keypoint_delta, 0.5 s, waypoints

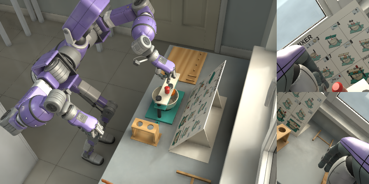R -277 1035 702, 0 100 0, 95 0 -30, 40, tips 15 19 124, 23 74 125, 6 74 125, -10 40 66. L 53 1053 989, 12 99 -5, -92 13 38, 0, tips 21 -44 80, 17 -47 124, 6 -44 74, -10 -40 67. Base. Camera 1287, -6 75 66, 100 8 0

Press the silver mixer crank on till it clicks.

R500500500496500502504500499t500500499i500500500m500500500r500500500 L489519541546493483544485484t500500500i500499501m500500500r500500500 B500500500
